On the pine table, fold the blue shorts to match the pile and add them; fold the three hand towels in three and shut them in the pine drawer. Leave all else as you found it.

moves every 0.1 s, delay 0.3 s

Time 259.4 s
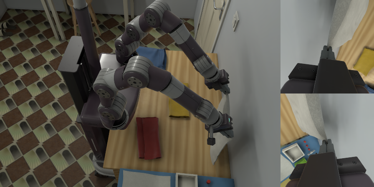C555 R590733359565575492575434490006e494656381 L597733415565576492425565510005e512656456

R518518509499498501500 L515518510500498500500
R507522508500499502500 L505523507500499501500
R497528506501499504500 L497528505500500503500
R493532504501500506500 L493532504501500506500
R490531503500500508500 L490531503501500508500
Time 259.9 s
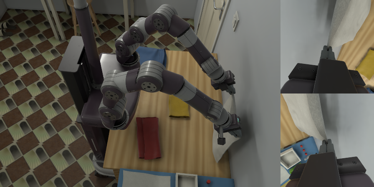C555 R601742363564576493576435493006e505662381 L606742419564576493424565507005e519661455

R487527502500500509500 L488527503501500509500
R481521502501500510500 L481522503501500510500
R474518503501500510500 L473518504501500510500
R467516504501500510500 L467516504501500511500
R464514504501500511500 L464515504501500511500
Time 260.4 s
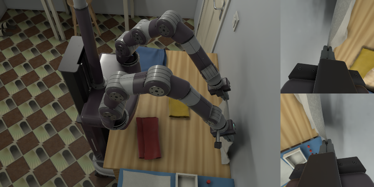C555 R596757364553585495585447492006e510666380 L601757421553585495416553508004e524666453

R464514504501500511500 L463515504501500512500
R465515503501500511500 L464516505501500512500
R467517503501500511500 L466517504501500511500
R468518503501500510500 L468518504501500510500
R470518504501500510500 L470519504501500510500
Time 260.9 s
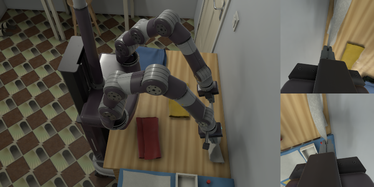C555 R578765366536593496593464491006e508664380 L584766422536593497407536509004e522664453

R471518503501500509500 L471519504501500510500
R471519503500500509500 L471520504501500510500
R471520503500500509500 L471520504500500509500
R472520504501500509500 L471520503500500509500
R472520504501500509500 L472520503501500509500
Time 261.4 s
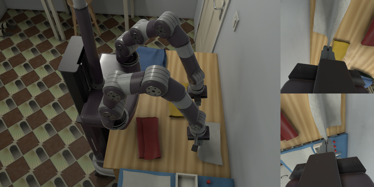C555 R563776367520598498598480491006e508666379 L568776424520598498402520509004e522666450

R471520503501500509500 L472521504501500509500
R472520503501500508500 L472521504501500509500
R473520503500500506500 L472520504500500507500
R472520503500500504500 L472520504500500504500
R472520503500500502500 L472521504500500502500
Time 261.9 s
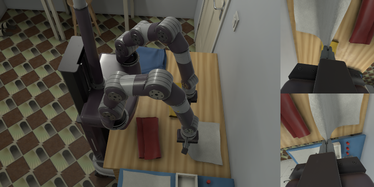C555 R548787369504600500599496490006e511670378 L554787425504600500401504509004e524670447

R472520503 L472521503
R473520503 L472521503
R473520503 L473521504
R473521503 L473521504
R473521503 L473521504
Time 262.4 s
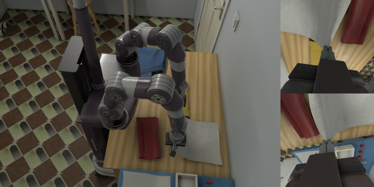C555 R534799370500600500600500490006e513675377 L540799426501600500400501509004e524676441

R473521503 L473521504
R473521504 L473521503
R473521504 L473521504
R474520503 L474520504
R479516502 L479517503
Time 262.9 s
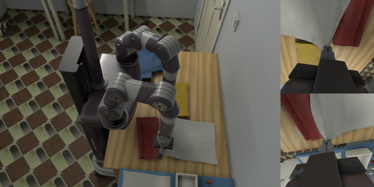C555 R521811372500600500600500490006e515684374 L526811428500600500400500509004e522684433

R485511502 L485511502
R492505502 L492505502
hold
hold
hold
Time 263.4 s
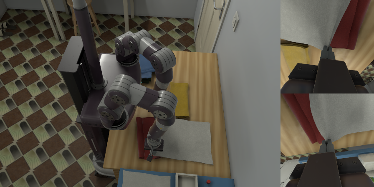C555 R511819372500600500600500490006e516692371 L517818429501600500400501509004e518692427

hold
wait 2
Re495499502 Le500500499
Re490499504 Le501500498
R501497500 L500498501
R504493500 L504494501
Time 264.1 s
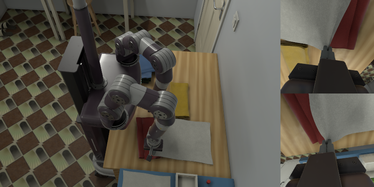C555 R511819373500600500600500490006e516692372 L517818429500600500400500509004e518692427

R509488501 L510489501
R517483501 L517484501
R522482500500500501500 L521482500
R524484500e508487503 L524484499e504490510
R525489499500500501500e509493503 L525489499501501501500e509492515
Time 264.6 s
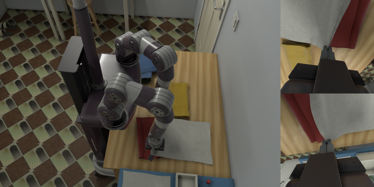C555 R515814372500600500600500490006e513687374 L521814429500600500400500509004e520688430

R527496498500500503500 L527495499501501503500
R528500497500500505500 L528500498500500505500
R529502497500500506500 L528503497500500506500
R529505498500500506500 L529506498501500507500
R527507498500500506500 L528507499501500507500
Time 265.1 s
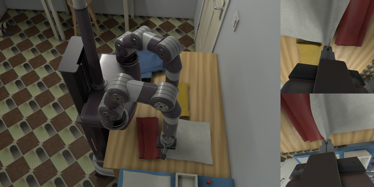C555 R530810371496600500599504490006e518685376 L535810427496600500401496510004e526685437

R525509499501500506500 L525508498500500506500
R522512499501500507500 L521512498500500507500
R519516499501500508500 L519517499501500508500
R517521499501500508500 L518522499501500508500
R515524499500500507500 L515524499500500508500
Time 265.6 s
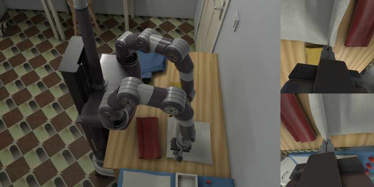C555 R544814370483599502598517491006e527694376 L549814426483599502402483510004e536694441

R510521499500500506500 L510520500500499506500
R506514500500500504500 L505514500500500503500
L501507501500500501500
R499501501
hold
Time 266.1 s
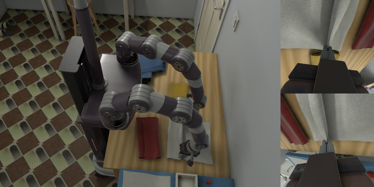C555 R551825369470595503595530491006e535710375 L556825425471596503405471509004e543710442

hold
hold
R500499500500500499508 L500499500500500500510
R500499500500500497527 L500499500500500498529
R503497500500500494500 L502498500500500495500
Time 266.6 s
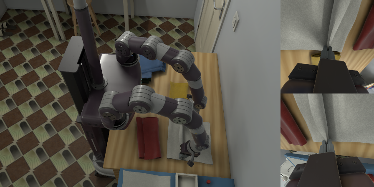C555 R551826369470595503595530491006e535710375 L557826425471596503405471509004e543711442

R507494500499500491503 L506494500499500492500
R514484500499500489500 L514483499498500489503
R520475499499500487500 L521475499499500487505
R526476498499500487500 L526476498499500488500
R527485498499500490500 L527484498499500490500
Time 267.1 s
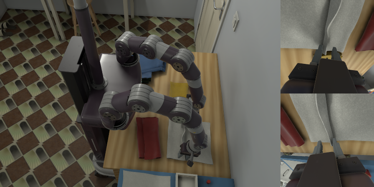C555 R554823369482598502598518491036e533705375 L560823425481598502402481510036e542706442

R530493498499500494500 L530493498499500494500
R532498498500500498503 L533498497500500497500
R533500498 L533501498
R532501498 L532501498
R530503498 L529504498500500500500
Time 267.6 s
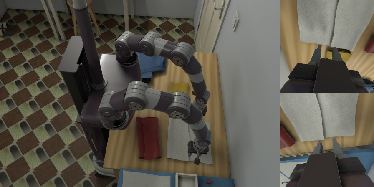C555 R570816367497600500599503491039e533702376 L575816424496600500401496510038e543703444

R528506498500500500500 L527507498500500501500
R527512498500500501500 L525513498
R525518498 L523518499500500501500
R519517498 L517518500
R512513499500500500500 L511513500
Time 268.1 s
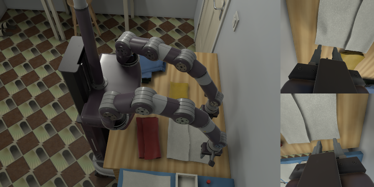C555 R586819366495600501599505491039e538715376 L591819422494600501401494510038e547717446

R505506500 L504506500
hold
hold
L499499501
hold
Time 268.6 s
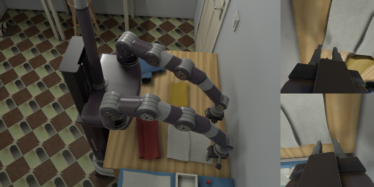C555 R592825365494600501599506491039e540726376 L597825422493600501401493510038e548731448

hold
R499503500 L498503501
R499507500499500500500 L498506501
R498509500 L498508501
R499508501 L498508501499500500500
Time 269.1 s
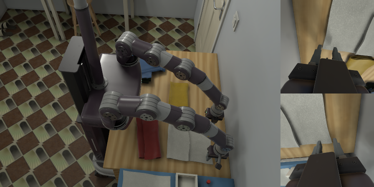C555 R592826365494600501599506491039e540727376 L597826422494600501401494510038e548731448

R499509501 L497508502
R499508501 L497507502
L498504501
hold
R498499500
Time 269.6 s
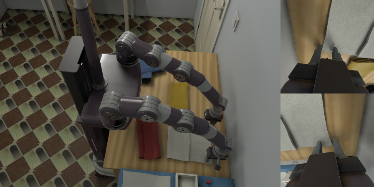C555 R592831365494600500599506491039e540733376 L596831422493600500401493510038e547736448

hold
hold
R499499501
R499500501 L498500501
R498501501 L498501501
R498501501 L498502502
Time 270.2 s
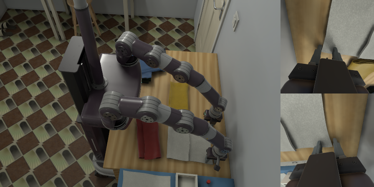C555 R592831365494600500599506491039e540733376 L596831422494600500401494510038e547737448

R499502501 L498502502
R499503501 L498502501
R499503501
hold
hold
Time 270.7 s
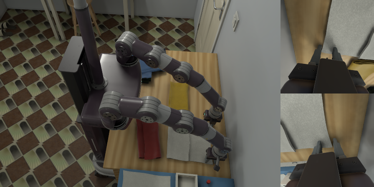C555 R592832365494600500599506491039e540734376 L596832422494600500401494510038e547738448

hold
hold
R498502501500500500493 L497502502500500500494
R497502501500500501500 L496503502
R496502501500500501488 L496502501500500501494
R497502501500500501500 L495502502
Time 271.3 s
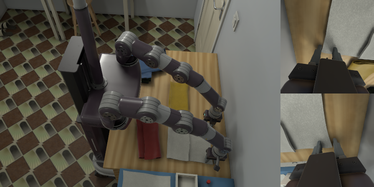C555 R592832365494600500599506491039e540735376 L596832422494600500401494510038e547738448

R497502501500500501494 L495502502500500501494
R496501501500500502500 L495502501
R496502501500500502494 L495502501500500501494
R496502501 L495502502500500502500
R496502500500500501493 L496502502500500501493
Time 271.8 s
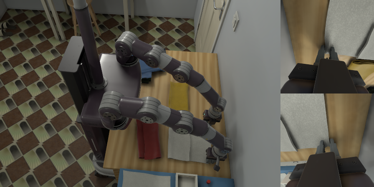C555 R591832365492600500599508491020e540735376 L595832422494600500401494510020e547737448

R496502500500500501493 L496502501500500501493
R498502500 L497503501
hold
hold
hold
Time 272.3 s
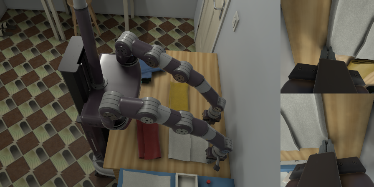C555 R590832365490599501599510491007e540736376 L594832422492600500401492510007e547737448

hold
hold
R498503500
hold
R498502500
hold
hold
hold
hold
L498502501
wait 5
L498503501
hold
hold
L498502501
hold
hold
hold
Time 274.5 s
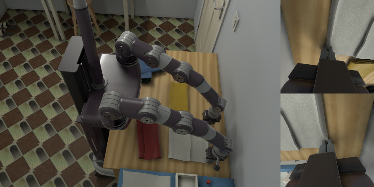C555 R590832365490599501599511491007e540736376 L594832422492600500401492510007e547737448

hold
hold
hold
L498503501
hold
hold
L498502501
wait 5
L498503501
hold
hold
L498502501
hold
hold
hold
hold
L498503501
hold
hold
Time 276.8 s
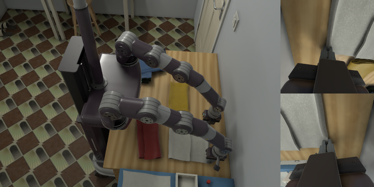C555 R590832365490599501599510491007e540736376 L594832422492600500401492510007e547737448

L498502501
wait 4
L498503501
hold
hold
R497496500e503488499 L497497501
R495489500500500499500 L496490501501499499500
R492479501500501498500 L493481502
R487472502500501497500 L490473502500500498500
R485471502499500496500 L487472502500500498500
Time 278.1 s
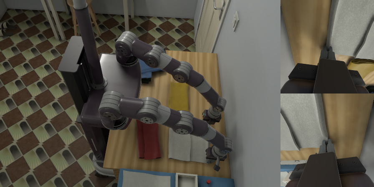C555 R590831365489599501599511491007e541731375 L594831422492600500401492509006e547734448

R483474502499500497500 L485475502500500498500
R480477502500500497500 L482478502500500498500
R478479502500500497500 L479479503500500497500
R474481503500500497500 L475481503500500497500
R471482504500500497500 L471483503500500497500
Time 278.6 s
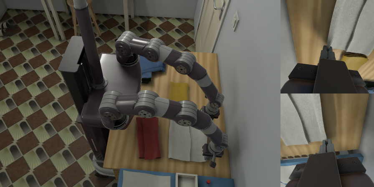C555 R583819366496600500599504490007e539709375 L589819423496600500400496509006e546712446

R470486504500500497500 L469486504500500497500
R470490503499500497500 L469490504500500497500
R471497503499500497500 L470497503500501497500
R471503503500500497500 L472503503500500496500
R471508503500500497500 L472509503500500496500
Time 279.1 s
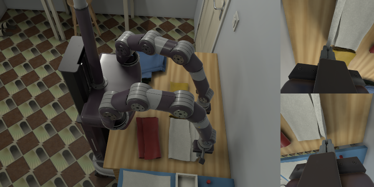C555 R570811367503600500599498490007e532693375 L575811424503600500400503509006e539695444

R471511503499500496500 L472512504500500497500
R473514504499500497500 L472514504500500497500
R475515504500500497500 L474515503500500497500
R476518503500500497500 L476518503499500498500
R477519502 L477519503499500498500
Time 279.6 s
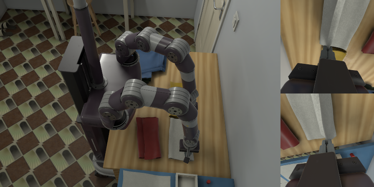C555 R555814369509600499599491490007e528692375 L560815425509600500401509509006e533694441

R482517502500500499500 L482517503500500498500
R488512502500500499500 L488513502
R494506502 L494507502
R497502501
hold
